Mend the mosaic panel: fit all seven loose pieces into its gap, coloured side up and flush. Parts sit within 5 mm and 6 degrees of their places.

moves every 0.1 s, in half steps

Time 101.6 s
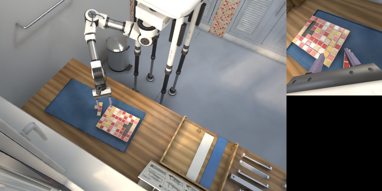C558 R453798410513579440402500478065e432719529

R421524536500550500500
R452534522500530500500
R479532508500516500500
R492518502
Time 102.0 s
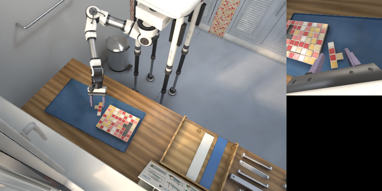C558 R441804415498578438400500503065e433719533

hold
hold
hold
R502510499
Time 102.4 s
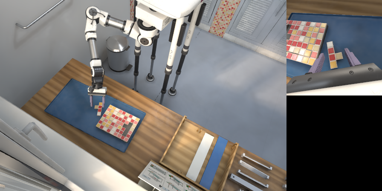C558 R441805415497578438400500504065e432719533

R502518499500498500500
R501522497
R499518498
R500512500
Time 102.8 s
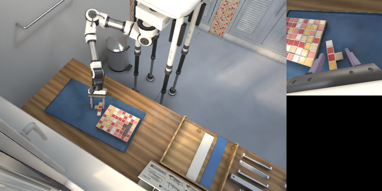C558 R441809415498578438400500503065e431723532

R501506502500500500477
hold
hold
hold
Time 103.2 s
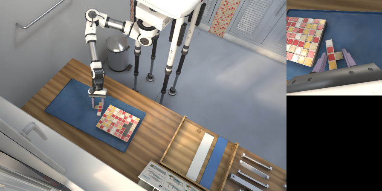C558 R441809415498578438400500503048e431724532

hold
hold
R500498500
R500486500500500500493
R502472499500502500504
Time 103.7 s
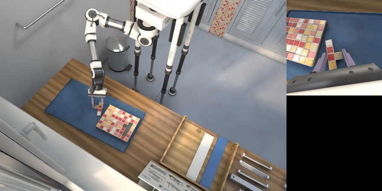C558 R441807415498578438400500503048e431723532

R514454489500504500500
R534444475500508500500
R565456453500516500500e494494448
R593474434500522500500e486522408
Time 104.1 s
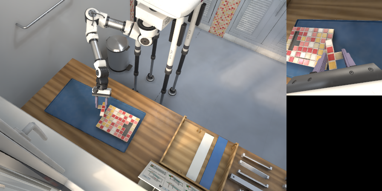C558 R451798408492579439401500512048e432719528

R607488423500526500500e488534376
R608494420500528500500e499538356
R611500421500528500500e513534345
R609504422498528501500e530530339
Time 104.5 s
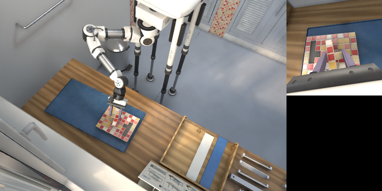C558 R474797391480579441405500531048e431726499

R598508431498524501500e541524356
R584514442500520500500e545526379
R554522462500514500500e538526416
R528528481500508500500e523522453
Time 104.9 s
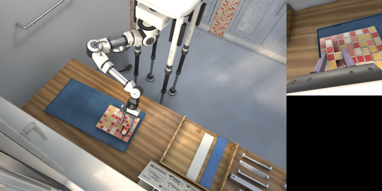C558 R489801380472578444410499544048e440732473

R509518492
hold
hold
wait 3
R498500501
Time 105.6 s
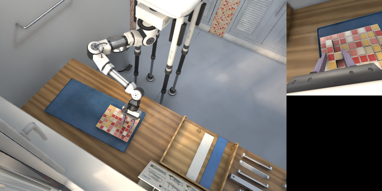C558 R490802380472578444410500544048e441733471

hold
hold
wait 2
R500500500499498498500
R500502500
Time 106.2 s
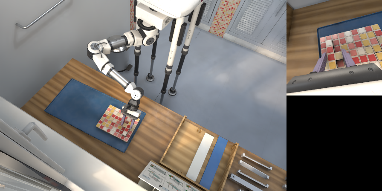C558 R490802380473578444410500543048e440733472

R500504500
R500506500
R500506500
R500506500
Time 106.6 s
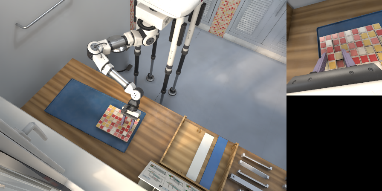C558 R490804380473578444410500543048e440734472

R500508500
R500506500
hold
R500500500
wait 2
R500500500500500500510
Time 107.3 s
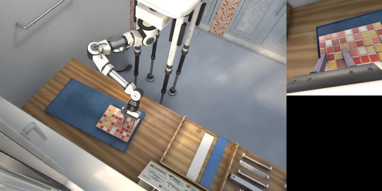C558 R490805380473578444410501543048e440735472

R500500500500500500509
hold
hold
R500494500
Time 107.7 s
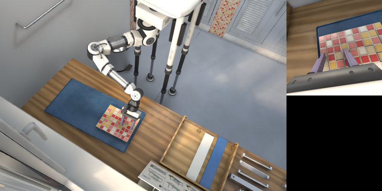C558 R490805380473578444410501543057e440735472

R500482500
R501456502498496501503
R503426505498488501500
R504408510498480501500e489442540
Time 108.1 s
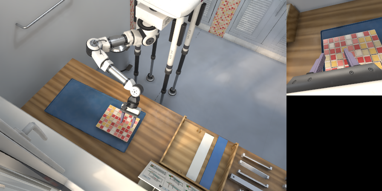C558 R490793381476578442408500538060e439730474

R505402511498478501500e490436546
R505402511498478501500e491440547
R506400510498478501500
R505422509498482501500
